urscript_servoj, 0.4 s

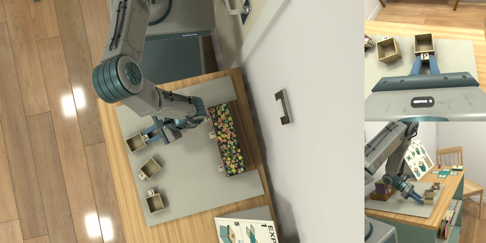R joints 15 54 38 124 -98 79 -15, 503 -41 827, 28 -72 -64, -93 -36 0, 20. Torso joints 515. Camera 559 80 2214, -7 0 -100, 9 100 -1
servoj([0.2696, 0.9421, 0.6662, 2.1653, -1.7039, 1.3708, -0.2586])
rq_move(210)
set_torso([0.515])

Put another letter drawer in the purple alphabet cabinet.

servoj([0.2923, 0.9283, 0.7351, 1.9848, -1.4237, 1.4561, -0.3050])
rq_move(212)
